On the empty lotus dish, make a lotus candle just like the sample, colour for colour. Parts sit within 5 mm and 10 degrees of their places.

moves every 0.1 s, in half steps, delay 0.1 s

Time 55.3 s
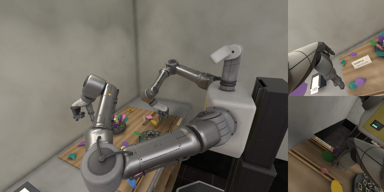C522 R531640480513597520593495463001t516538635i517562636m507547574r489545565e550553532 L424593407500600500594500465073t509510633i517389635m507453580r489457571e474575319

R437492403541512484500e384508367
R439492407540512483500e399518362
R448494418534510484500e421520372
R459496435528508487500e442522391
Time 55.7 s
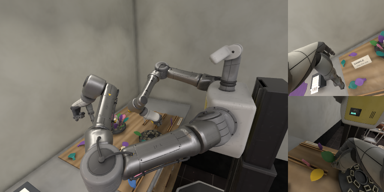C522 R519638462527585545589496454001t516538635i517562636m507547574r489545565e529555504 L424593407500600500594500465073t509510633i517389635m507453580r489457571e474575319

R475506462517504492500
R489514483508502498500t500508498i501492498
R499512497t500509498m500500499
R502504501500500500500t500507498i501493498
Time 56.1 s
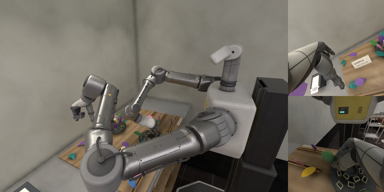C522 R515640457531580551587497452001t516538635i517562636m507547573r489545565e525558495 L424593407500600500594500465073t509510633i517389635m507453580r489457571e474575319

R503500499500500500500t500507498
R503498499t500507498
Rt500507498m500500501
R502506501504498501500
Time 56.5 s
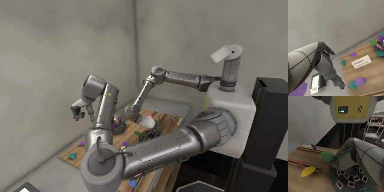C522 R515640456532580551587496452001t516538635i517562636m507548573r489545565e525558495 L424593407500600500594500465073t509510633i517389635m507453580r489457571e474575319

R501514498510498499500
R502516497
R503514499504500501500
R504512501
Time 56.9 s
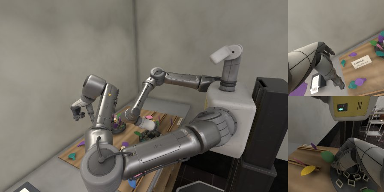C522 R515643456532577556588498452001t516538635i517562636m507548574r489545565e524561492 L424593407500600500594500465073t509510633i517389635m507453580r489457571e474575319

R503510502
hold
hold
hold
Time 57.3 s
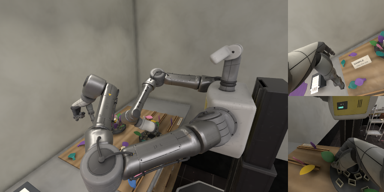C522 R515644456531577556588499452001t516538635i517562636m507548574r489545565e524562492 L424593407500600500594500465073t509510633i517389635m507453580r489457571e474575319

R502500501500500500500t500505499i501495499
R502500501501500498500t500502500i500498500
R503502499500500500500t500499500i500500499
Ri500500499
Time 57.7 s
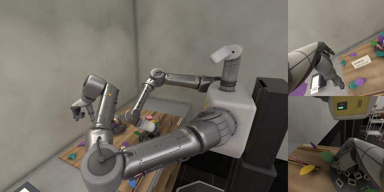C522 R515644456532576556588498452002t516537635i517562637m507548574r489545565e523562491 L424593407500600500594500465073t509510633i517389635m507453580r489457571e474575319

Rt500499500i500501500
Ri500502500
Rt499497500i499504500
R502496501t500496499i499507499m500500502r500500502
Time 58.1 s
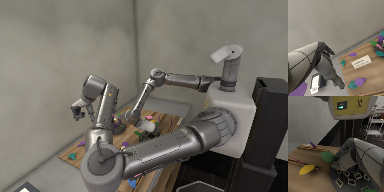C522 R515644456532577556588499452004t516535635i517564636m507548574r489545565e523562492 L424593407500600500594500465073t509510633i517389635m507453580r489457571e474575319

R500478500m500499503r500499504e501486496
R503458502t500500499i500502500m500499504r500499505e504470501
R517450525t500502500i500499500m500499503e514462526
R532454554i500498500m500500502r500500502e525462552
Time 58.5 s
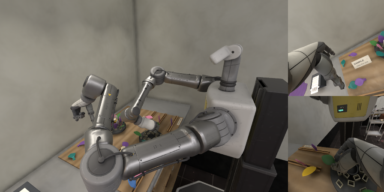C522 R516638458531577556588499452008t516533634i517568636m507546578r489543570e525556494 L424593407500600500594500465073t509510633i517389635m507453580r489457571e474575319

R538474573i500498500m500501502e530472563
R538498570t500501500r500500501e530488560
R525518545e514506533
R510528514
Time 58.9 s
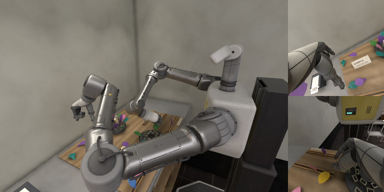C522 R523636471531577556588499452006t516535634i517567636m507547580r489544571e530552505 L425593407500600500594500465073t509510633i517389635m507453580r489457571e474575319

R495516485
R488498471500500500500
R491492477
R498496492
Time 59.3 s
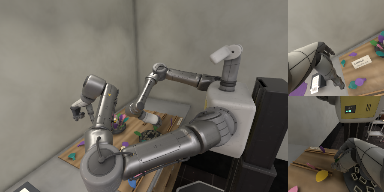C522 R521638467532577556588499452006t516535634i517567636m507547580r489544571e528555502 L424593407500600500594500465073t509510633i517389635m507453580r489457571e474575319

hold
hold
hold
R506488509t500498500i500502500 L508504503500498500500t501496501i500502501
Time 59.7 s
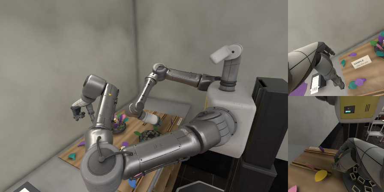C522 R521638467532577556588499452006t516535634i517567636m507547580r489544571e528555502 L424593407500600500594500465073t509510633i517389635m507453580r489457571e474575319

R510476521499502502500t500497500 L513510506502494501500t501493501i499505501
R500456536495510504500e525470535 L523520515502488501500t501491500i499508500
R486442551491520506500t500499500i499501500e536464550 L532528521503482499500t502490500i500510500
R468442570486530510500e547470564 L538536525504480501500t501490500i500510500
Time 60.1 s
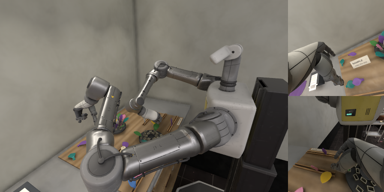C522 R520630473533579551584499446010t515532634i517568635m507548580r489544571e533549509 L428597410500600501596500473057t510499634i516399636m507453580r489457571e474578321

R460452586482538512500e553482573 L540540526504478501500t502490500i500510500
R456462593482544517500e554494574 L540542526504478501500t502490500i500510500
R456466596484544518500e554498567 L541540529504478501500t502489500i500510500
R458470594485544519500e551502557 L542542527503476499500t502490500i500510500
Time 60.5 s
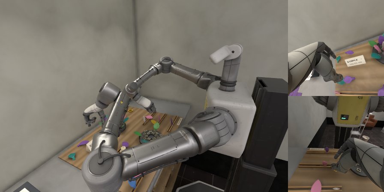C522 R510622490536588530565499424010t515532634i516568635m507548580r489544571e545545524 L436606415499600505599502488038t512487634i516412636m507453580r489457571e472584325

R458472594487544520500e546504550 L542542527503476499500t501491500i500511500e487520535
R458472594490544522500e544506543 L540542526503478502500t501492500i500511500e490498529
R458474594491544525500e540506538 L541540525503478502500t501493500i500511500e489482528
R461474592492542526500 L543540526503478502500t501493500i500506499e488480533
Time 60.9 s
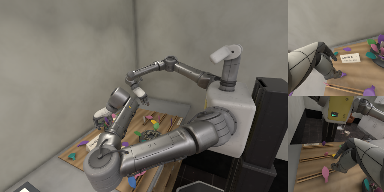C522 R500617509528595510537499407010t515532634i516568635m507548580r489544571e555546534 L444615421497600508600503505020t514476634i516426636m507453580r489457571e470585331

R461474592495542526500 L542540527504478501500e487478542
R460472591498544525500 L542542527504476501500t500494499i501510498m500500499r500500499e486476543
R459474588498544525500e529524526 L541542525504476501500t500501500i500500501m500499500r500499500e487478549
R462474583501540524500e525524524 L541540525503478502500t500499501i499500501r500499500e489482553
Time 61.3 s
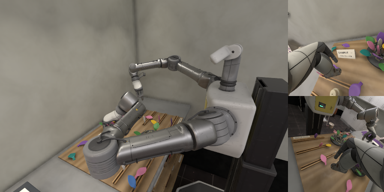C522 R491611528513599501507500400010t515532634i516568635m507548580r489544571e563547540 L452624427494599510597503522011t515470634i517433635m507453580r489457571e467580339

R466476574502536523500e518512516 L540538526503478502500t500496499i500503499e488480559
R476482551503528517500 L540542526503476502500t502482495i503517494m500500497r500500497e490482563
R485486531502518511500e502498501 L538542525503476502500t500498500i500499500m500501500r500501500e492482567
R492492512e495506497 L536540521502480501500t500498500i500500501m500501500r500501500e494486563
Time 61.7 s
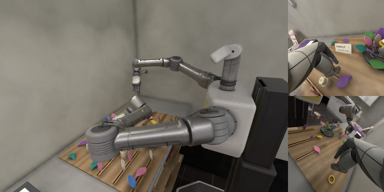C522 R485608540501600500486500401010t515532634i516568635m507548580r489544571e567547543 L460633433490599511592505538000t517460632i518441632m507453578r489456570e465576351

R497498501501502503500 L531538518502482501500t499508502i498490503m500500502r500500502e497494555
L521528511502488501500t499504501e498502539
R502498497502500501500 L513520506
hold
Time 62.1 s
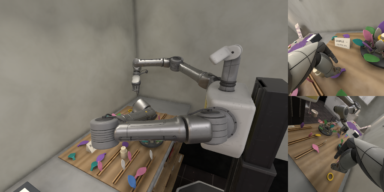C522 R484608540500600500485500401010t515532634i516568635m507548580r489544571e567548543 L464640436488599511588505546009t516468634i517432635m507453580r489456572e465576360

L504502498
L502500497
hold
hold
L501498498500498500500
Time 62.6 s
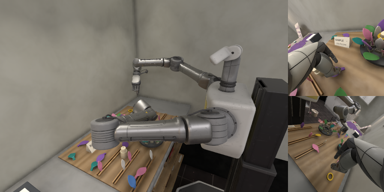C522 R484608540500600500486500401010t515532634i516568635m507548580r489544571e567548543 L464640436488599511589505546010t516468634i517431635m507453580r489456572e465577360

R503498495
R502498494
hold
hold
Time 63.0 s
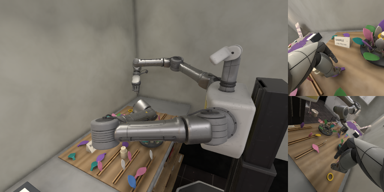C522 R484608540500600500486500401010t515532634i516568635m507548580r489544571e567548543 L464640435488599511588505547010t516468634i517431635m507453580r489456572e465577360

hold
L500518500
L497538501
L498546499
L501538498
